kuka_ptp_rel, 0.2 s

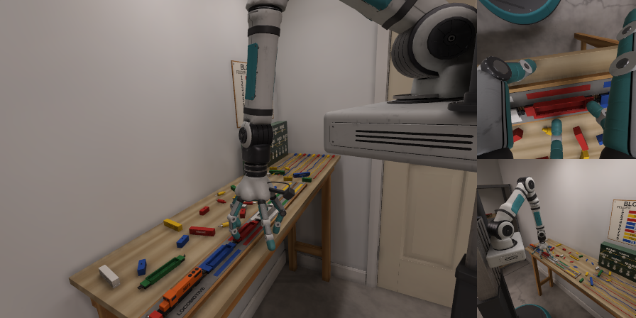R joints -38 42 130 50 6 -62, 351 251 30, 1 11 -99, 64 76 9, 96, tips 0 -56 147, 110 -36 132, 33 46 147, -33 45 147, -111 -36 131. Torso joints 822. Base. Camera -109 619 370, 78 -57 -24, -60 -79 -9

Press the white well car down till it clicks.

PTP_REL {A1 0.58, A2 0.69, A3 -0.11, A4 11.04, A5 0.44, A6 -11.52}
GRIP(96.9)
